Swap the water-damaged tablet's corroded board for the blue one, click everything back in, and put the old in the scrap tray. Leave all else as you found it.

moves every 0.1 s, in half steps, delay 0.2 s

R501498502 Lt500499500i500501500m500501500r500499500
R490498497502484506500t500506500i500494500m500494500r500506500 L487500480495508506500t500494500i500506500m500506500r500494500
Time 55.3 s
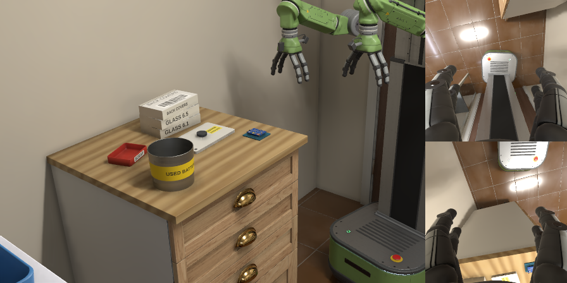C525 R562662736500600500558500418126t518426647i518574647m482574647r482426647e629622766 L619650683500600500442500582126t518574647i518426647m482426647r482574647e692612686

R472498493504460515500t500512500i500489500m500489500r500511500 L463498445486520515500t500488500i500512500m500512500r500488500
R458494487504444522500i500489500m500489500r500511500 L444496422481526524500t500488500i500512500m500512500r500488500
R450490480504440525500t500509499i500489499m500489499r500511499 L435492417477528530500t500491500i500511500m500511500r500489500
R449488476505440526500t500506500i500489500m500489500r500511500 L433486418476526531500t500494500i500511500m500511500r500489500
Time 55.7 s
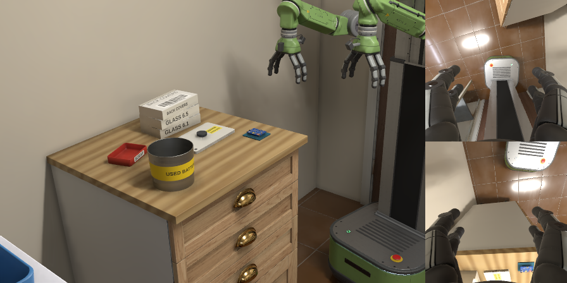C525 R555661734489599501578509438109t518438647i518563647m482563647r482437647e628623765 L611650672488599492454502589108t518562647i518438647m482438647r482562647e690615686

R450486470506440528500t500506500i500489500m500489500r500511500 L434480419476524531500t500495500i500511500m500511500r500489500
R449482466506440531500t500506500i500488500m500488500r500512500 L439474419473520530500t500495500i500511500m500511500r500489500
R448478464507442532500t500507500i500489500m500489500r500511500 L446468415469516528500t500494500i500511500m500511500r500489500
R445472464509444536500t500507500i500489500m500489500r500511500 L457464412464512525500t500493500i500511500m500511500r500489500
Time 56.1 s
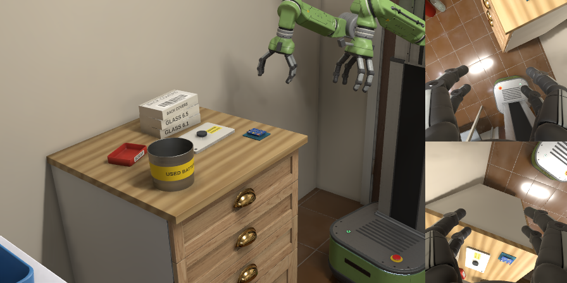C525 R544658727470595496593528477088t518445647i518549647m482549647r482451647e626625764 L596646654466592478468510594088t518555647i518451647m482451647r482549647e686621685

R445468467513446538500t500508500i500488500m500488500r500512500 L465458411461508522500t500492500i500511500m500511500r500489500
R444462472517450540500t500508500i500495500m500495500r500505500 L473454410459506518500t500491500i500505500m500505500r500495500
R442456476521454542500t500509500i500495500m500495500r500505500 L479450408456506515500t500491500i500505500m500505500r500495500
R444452479525456544500t500509500i500497500m500497500r500503500 L483446410455506514500t500491500i500503500m500503500r500497500
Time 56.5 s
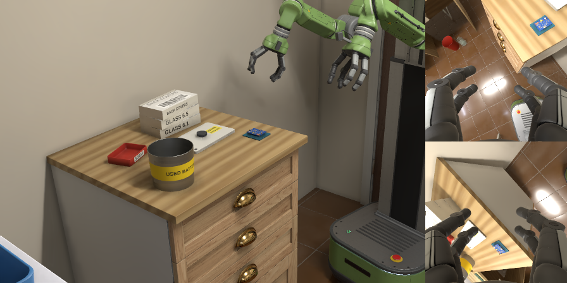C525 R531651720449586491584552516068t518455647i518539647m482539647r482461647e624627762 L589637635452577458471531590068t518545647i518461647m482461647r482539647e683624684

R446448481528458544500t500499500i500498500m500498500r500502500 L487442412456506511500t500501500i500502500m500502500r500498500
R449442479531460544500t500513498i500478495m500478495r500522495 L492436416454504509500t500487498i500523495m500523495r500477495
R452438476531462544500t500503500i500499500m500499500r500501500 L496430418452504509500t500497500i500501500m500501500r500499500
R458434471532464546500t500514498i500484497m500484497r500516497 L498428424452504509500t500486497i500516496m500516496r500484496
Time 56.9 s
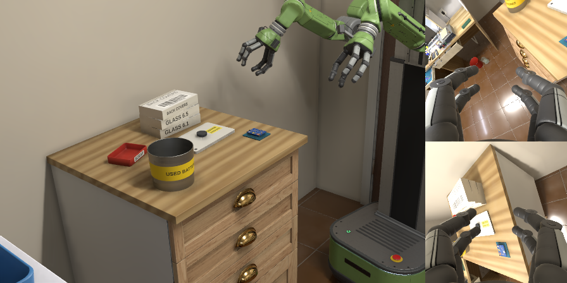C525 R519640716428569489556566550049t518464646i518528645m482528645r482472645e623628761 L585625617446558439471555578049t518536646i518472645m482472645r482528645e681625683

R464432469534464545500t500498501i500510502m500510502r500490502 L500426427450502507500t500502501i500490502m500490502r500510502
R469428466535466546500 L503424435452502506500i500492501m500492501r500508501
R474424465535468546500 L505422444452500506500t500505501
R478420464535472549500 L507420452451500505500t500502500
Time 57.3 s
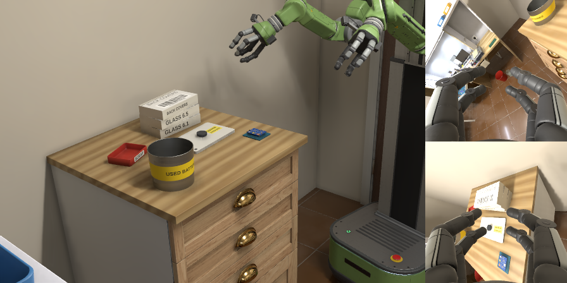C525 R510625709413547483519562576052t518465647i518533647m482533647r482467647e622628760 L585609601442532425470577557052t518535647i518467646m482467646r482533646e680626681

R483418468536474551500 L507418460451498505500
R487416472536480551500 L505416474452498506500
R490410477535484554500 L502414486454498505500
R494404482535490556500 L499414498454500505500
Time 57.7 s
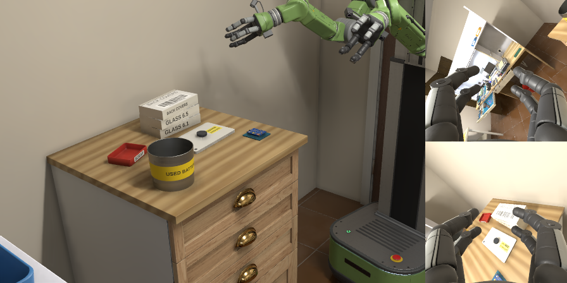C525 R506607702405520477486541590055t518464647i518535647m482535647r482465647e621629759 L586591594442504418467590528055t518536647i518464647m482464647r482536647e679628680

R498402487535494556500 L494418509452502503500
R505404486535496556500 L489422518451506502500
R512406483535496556500e498500497 L483426528453508501500e490510493
R522412476537496555500 L482432536453510498500
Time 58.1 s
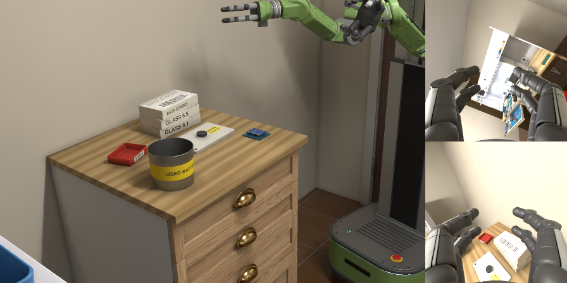C525 R506589698404492474473512595055t518464647i518535647m482535647r482465647e620629757 L584576595441479422466594501056t518536647i518464647m482464647r482536647e677629679

R530420470538494554500 L476440545454512495500
R535428464540494553500 L472452549456514491500
R540440457543492550500 L468462554458516487500
R544452452545492549500 L468472557459516486500
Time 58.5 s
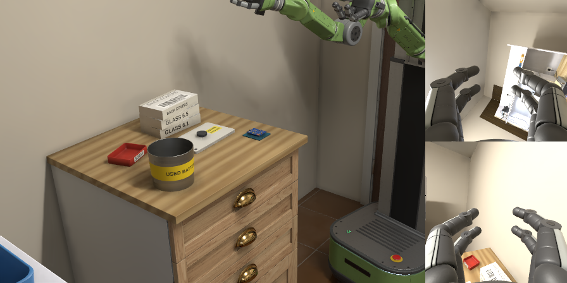C525 R512570690415463463473470591056t518464647i518535647m482535647r482465647e619628757 L577562605433457440469590470056t518536647i518464647m482464647r482536647e676628678

R545464451545492546500 L468480557461516484500
R545476451544492542500 L471492554464516479500
R544488455543494538500 L473502553468514477500
R540498460544494535500 L472512549471514474500
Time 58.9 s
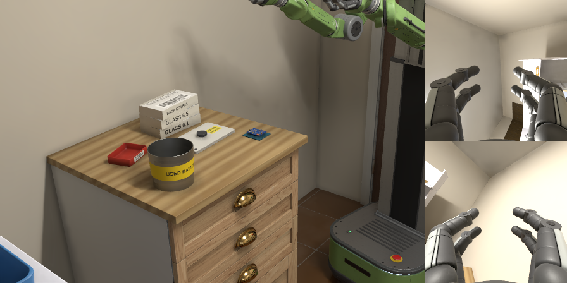C525 R520563681429453447482439577056t518464647i518535647m482535647r482465647e621621758 L571558615424452457475584452056t518536647i518464647m482464647r482536647e681612681

R536510458547494532500 L468524541473514470500
R532520456552494533500e510448510 L469536536472512466500e498498497
R529534458557496532500e505472506 L473548530474510462500e499504498
R525546466560498530500e502490503 L478554524477506460500e499502498
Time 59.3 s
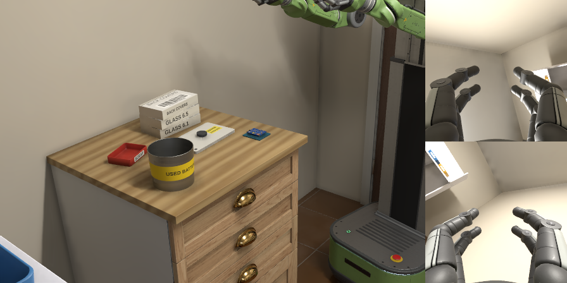C525 R529566670444460427501412547056t518464647i518535647m482535647r482464647e624610761 L564564626410464475488575435056t518536647i518464647m482464647r482536647e682609682

R519558476560500527500e502498503 L485562514480504457500e499500498
R511562484561502524500e500496500 L492566509482502456500e499496498
R505570494562502523500e498500501 L500568503482500456500e499498498
R501572502564502522500e497508500 L503568500482500456500e498502497
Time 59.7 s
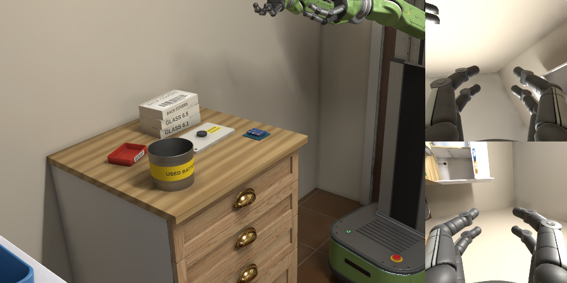C525 R532579664449485416519402506056t518464647i518535647m482535647r482464647e624609761 L560579628402490481508566425056t518536647i518464647m482464647r482536647e682609682

R502570509562500523500 L509566498480502457500
R505564514562496526500 L514564502480504457500
R512560519562492526500e500490500 L521560504479506458500e492520493
R516558525560488527500e500492500 L526558508479508458500e488528491
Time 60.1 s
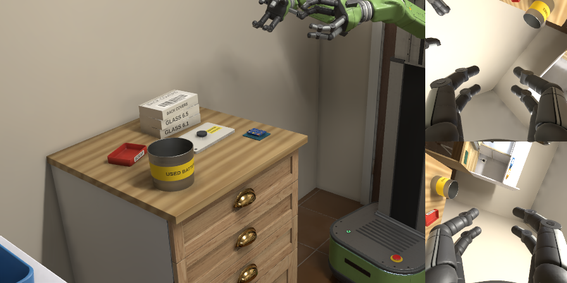C525 R532594666450514415536413465056t518464647i518536647m482535647r482464647e624609761 L562593628403517482524550417056t518536647i518464647m482464647r482536647e682609681

R519554528558484527500e501494502 L530556507479510458500e488524491
R520554533558482527500e500494500 L532556506479512458500e488516491
R519552538558480524500 L538554504479512458500e491510492
R518550544558478524500 L544552502479512458500
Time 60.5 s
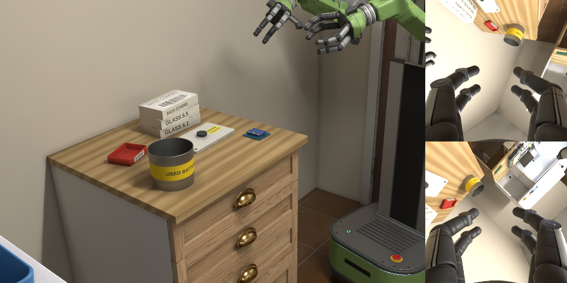C525 R536605671453537419553439442056t518464647i518536647m482535647r482464647e625608762 L567605629409538484529531409056t518536647i518464647m482464647r482536647e680615680

R519546548557476522500 L549548498482512459500
R518546554557474522500 L553546497482512459500e494500495
R517540560557472519500 L559542495480514457500e494502495
R515538564559472518500 L561540491480514457500e496496495
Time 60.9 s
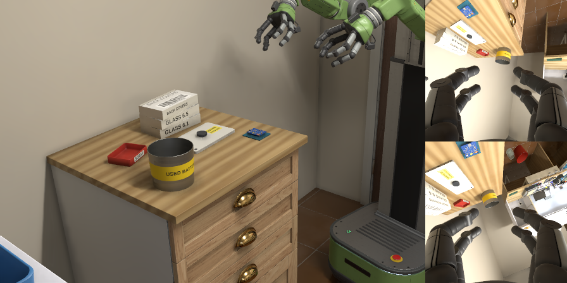C525 R539616681458560432571475434056t518464647i518536647m482535647r482464647e625609763 L577616629422561484527509404056t518536647i518464647m482464647r482536647e680615680

R515530569558470517500 L564534489483512458500e496494495
R516530568554470515500e499496498 L564532489484510459500e496500495
R511516544533480508500 L544518495488508474500
R506504518514492502500 L519506498
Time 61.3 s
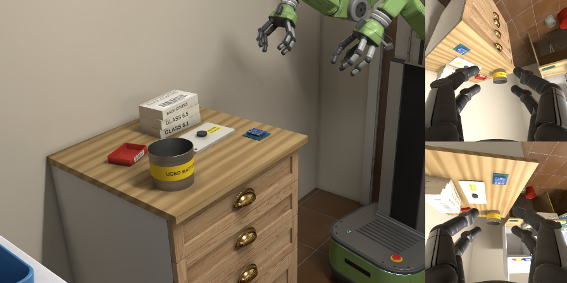C525 R542624696461578451585509448056t518464647i518536647m482535647r482464647e626607763 L591624626441579481518490402056t518536647i518464647m482464647r482536647e680615679

R502500503
hold
hold
hold
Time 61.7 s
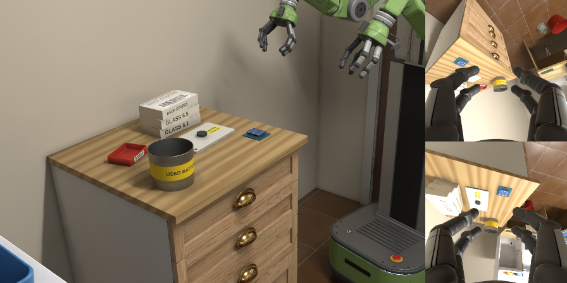C525 R543625698462581455587513452056t518464647i518536647m482535647r482464647e625608763 L593625626444581480516486402056t518536647i518464647m482464647r482536647e680615679

R503496500 L502498503
hold
Re476556485 L502498503
Re475558486
Re475558486
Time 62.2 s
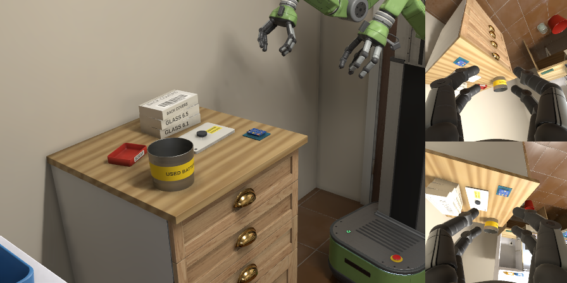C525 R543625698463581455586513452056t518464647i518536647m482535647r482464647e625607763 L593625626444581480516487402056t518536647i518464647m482464647r482536647e680615679

Re475558486
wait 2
B501501499
B502505495
B505510488
B508516481
